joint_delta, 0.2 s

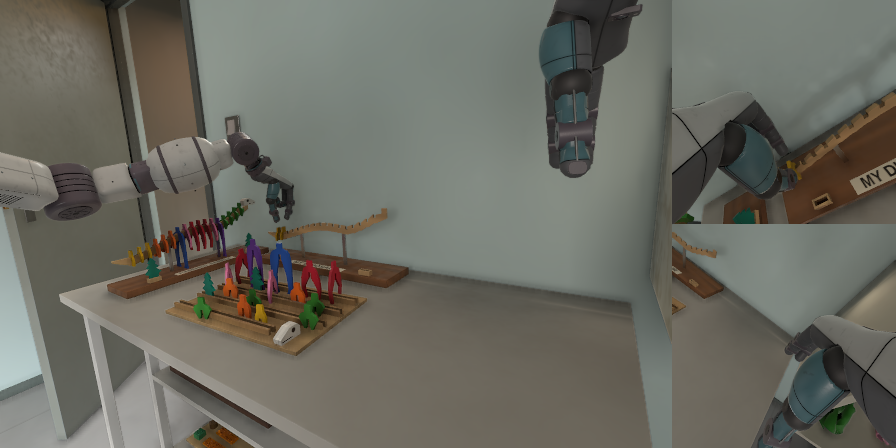R joints 44 139 -41 116 -32 21 155, 518 -620 326, 0 0 -100, 100 0 0, 119, tips 21 -14 152, 30 130 154, 6 130 155. L joints 101 28 -60 72 45 -71 31, 984 149 163, 2 4 -100, -99 10 -2, 11, tips 22 -36 153, 23 -80 155, 9 -54 93. Torso joints 387. Base. Camera 90 -601 338, 84 51 -18, 51 -86 -6

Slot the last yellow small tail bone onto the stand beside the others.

L485522508577535488468496t499500500i500501500m499500500 B500500500
